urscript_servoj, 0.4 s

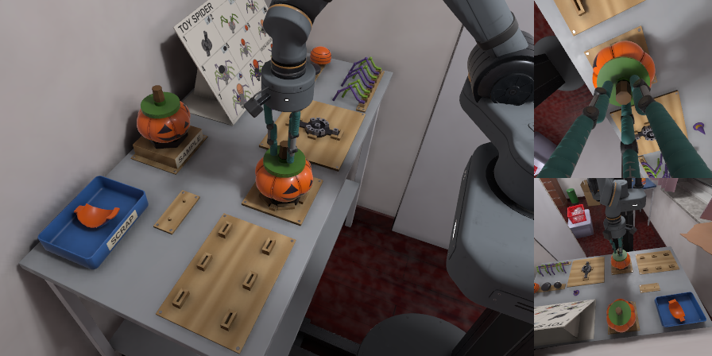R joints 53 -66 34 109 -12 43 71, 503 -50 143, 0 0 -100, 94 35 0, 33. Torso joints 805. Base. Camera 257 576 757, 29 -63 -72, -91 -42 0
servoj([0.9320, -1.1499, 0.5877, 1.9015, -0.2049, 0.7574, 1.2457])
rq_move(188)
set_torso([0.805])
set_base([0.000, 0.000, 0.0000])

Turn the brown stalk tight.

servoj([0.9275, -1.1422, 0.5843, 1.9088, -0.2004, 0.7475, 0.3480])
